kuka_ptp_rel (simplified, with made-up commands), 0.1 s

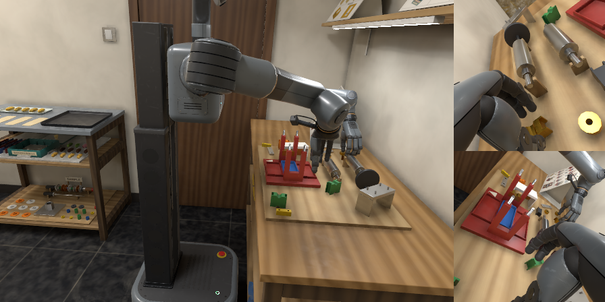R joints 44 99 -52 133 115 -44 -40, 438 -213 923, 1 1 -100, 26 97 1, 71, tips 17 3 124, 28 90 125, 6 90 125, -17 90 121. L joints 56 31 -33 44 87 -77 -74, 684 209 808, 0 -1 -100, -15 99 -1, 36, tips 17 -20 124, 26 -72 125, 6 -73 124, -15 -73 121. Torso joints 624. Base. Camera 199 -1069 1283, -4 93 -37, 100 6 4

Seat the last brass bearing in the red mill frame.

R: PTP_REL {A1 0.00, A2 0.04, A3 0.01, A4 0.05, A5 0.00, A6 0.02, A7 0.01}
R: GRIP(71.2)
L: PTP_REL {A1 0.26, A2 -0.69, A3 -0.03, A4 -1.75, A5 -0.04, A6 0.38, A7 -1.18}
L: GRIP(28.2)
L: SET_thumb({thumb_x 0.0, thumb_y -1.8, thumb_z 0.0})
L: SET_index({index_x -0.2, index_y 2.6, index_z 0.0})
L: SET_middle({middle_x 0.0, middle_y 2.0, middle_z 0.0})
L: SET_ring({ring_x 0.2, ring_y 1.9, ring_z 0.0})
